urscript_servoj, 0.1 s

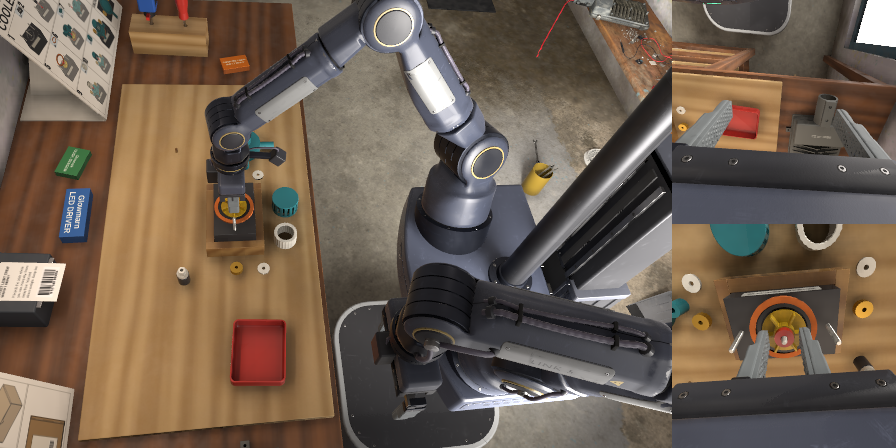R joints -12 40 -14 91 -14 52 9, 514 -204 107, 0 0 -100, -1 100 0, 32. L joints -27 -9 -8 115 -21 81 23, 296 217 299, 0 0 -100, 0 100 0, 110. Torso joints 515. Base. Camera 491 411 1013, -17 -51 -84, -99 12 12
servoj([-0.2138, 0.6978, -0.2509, 1.5801, -0.2397, 0.9015, 0.1627]) # right
rq_move(181) # right
servoj([-0.4695, -0.1611, -0.1438, 2.0126, -0.3582, 1.4171, 0.4072]) # left
rq_move(0) # left
set_torso([0.515])
set_base([0.000, 0.000, 0.0000])

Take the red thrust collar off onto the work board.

rq_move(255) # right
set_base([0.000, 0.000, 0.0003])
